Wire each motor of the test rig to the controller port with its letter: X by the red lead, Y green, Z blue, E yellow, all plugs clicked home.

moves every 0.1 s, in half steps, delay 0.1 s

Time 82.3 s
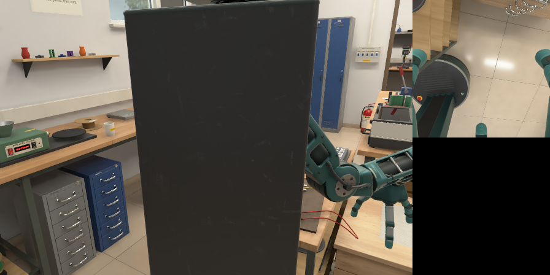C517 R625628432508600503562497422148t500416653i573542653m427542653e568573399

hold
R494496506500502500500
R486488514503504500500
R470474532506506500500
R454460550508512500500
R439450564510516499500
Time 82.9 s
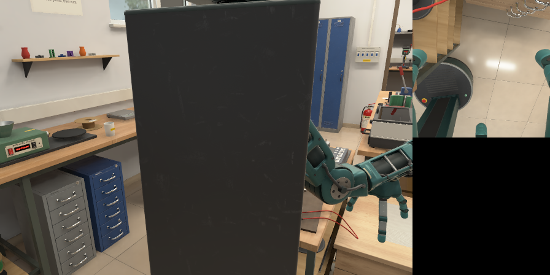C517 R620623438508599506558500419148t500416653i573542653m427542653e563576400

R432442570513518499500
R430440572513516502500
R432440573513516502500
R432442573513518502500
R430442572514518503500
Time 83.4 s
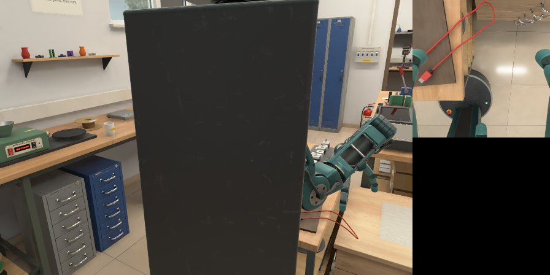C517 R602608456510598515545509411148t500416653i573542653m427542653e552582404

R432440573514518503500
R432440573514518503500
R430440575514518503500
R430442572514516503500
R430442572514516503500
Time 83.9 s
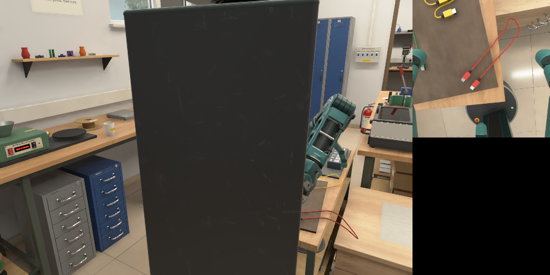C517 R586594473511597524531519407148t500416653i573542653m427542653e546583409

R432440573514516503500
R432440573514518503500
R432440573513518505500
R430442572514516506500
R433442572514514506500
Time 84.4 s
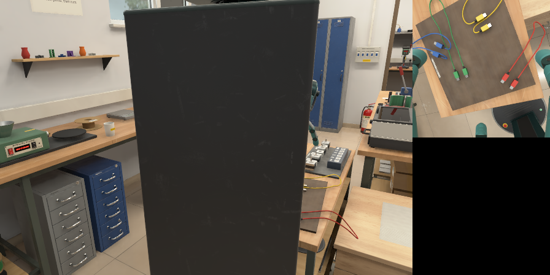C517 R568579492512594533516531406148t500416653i573542653m427542653e541581419

R439448564513514505500
R449456554511512503500
R462468539508508503500
R477478525504506502500
R488488511
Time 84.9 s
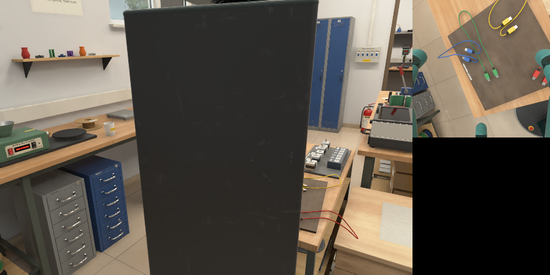C517 R555568506512591540505540408148t500416653i573542653m427542653e535576431

R496496504
hold
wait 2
B500500502
B500500506
B501500513
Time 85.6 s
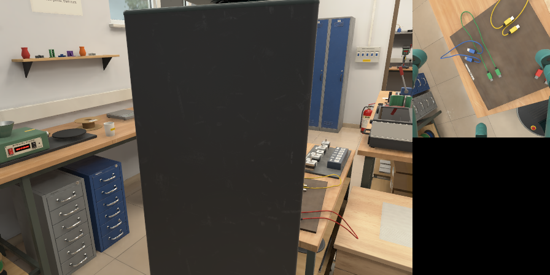C517 R554567507513591540504540408148t500416653i573542653m427542653e534575432

B501500521
R499500501 B502500528
B502500534
B502500541
R499500501 B502500547
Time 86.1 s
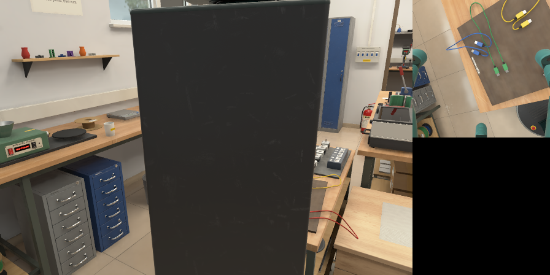C517 R543567511509591541511540409148t500416653i573542653m427542653e529575435

B503500553
B503500558
R497500500 B503500563
R497500500501500501500 B503500568
B504500573
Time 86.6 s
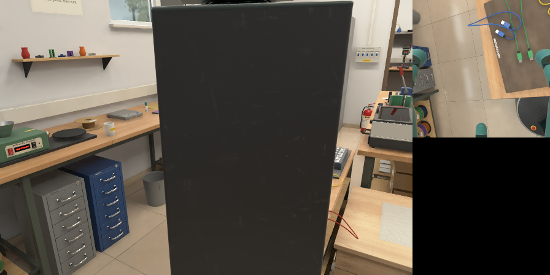C517 R515567516501591542529540413148t500416653i573542653m427542653e516575438

B504500577
B504500580
B504500583
B505500586
B505500588
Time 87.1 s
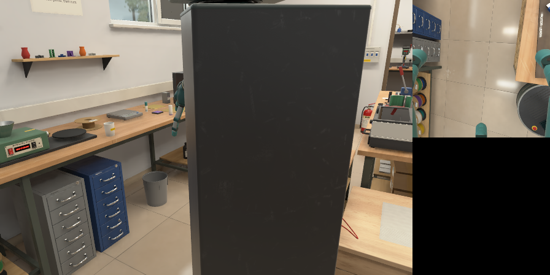C517 R475567513489591541551540424148t500416653i573542653m427542653e497575438

B505500590
B504500591
B505500592
B505500591
B505500591
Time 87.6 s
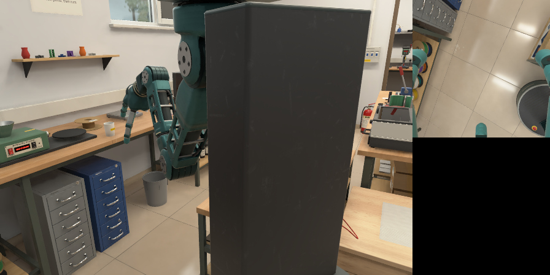C517 R427567494476591535574540446148t500416653i573542653m427542653e471575431

B504500590
B505500588
B505500586
B505500583
B504500580
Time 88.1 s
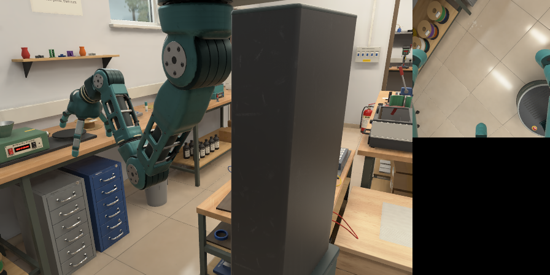C517 R395567468467591527586540469148t500416653i573542653m427542653e457575421

B504500576
B504500572
B504500566
B503500562
B503500556
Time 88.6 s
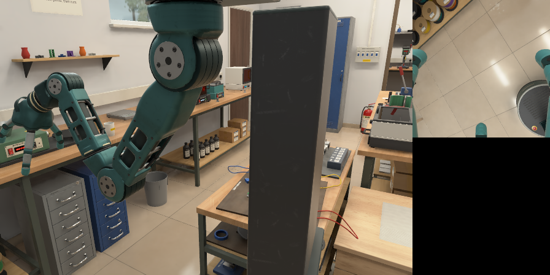C517 R372567436461591517591540492148t500416653i573542653m427542653e444575407

B503500551
R501498501 B503500544
B502500538
B502500531
R501500501 B501500525
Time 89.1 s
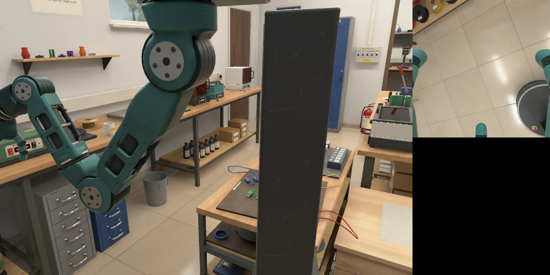C517 R363567412459591510591540508148t500416653i573542653m427542653e439575396

B501500518
R501500504 B501500511
hold
B502500498
R500500500 B506500492
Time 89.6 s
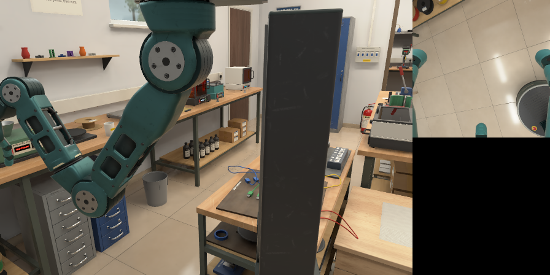C517 R360567404458591508590540514148t500416653i573542653m427542653e437575393

B511500487
R497502500 B516500482
B521500477
B526500473
R497502503 B530499468
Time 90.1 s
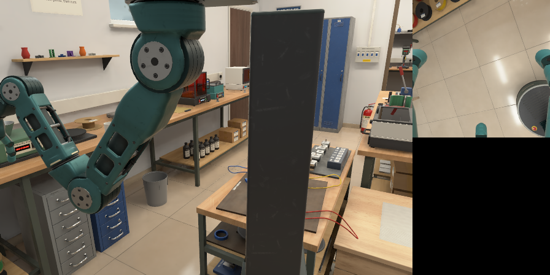C517 R355566415459591510591540508148t500416653i573542653m427542653e430575399

B534499463
R500500503 B538499458
B542498455
B546498448
B549498445
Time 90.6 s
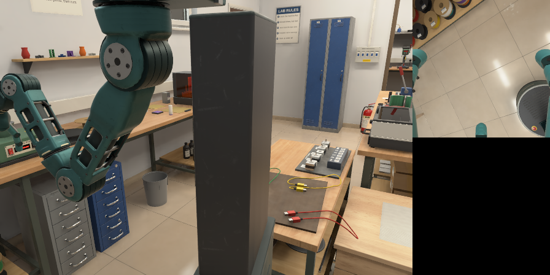C517 R344566441461591516591540495148t500416653i573542653m427542653e415575416

B553497442
R500500503 B557497437
B560496434
B563496431
B565495427
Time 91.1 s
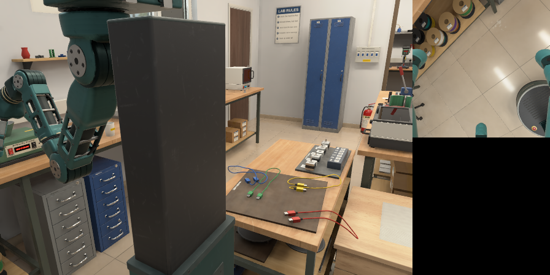C517 R336566478465591524589540477148t500416653i573542653m427542653e402575438

B568495425
B570495423
R503500503 B573495422
B575494418
B576494415
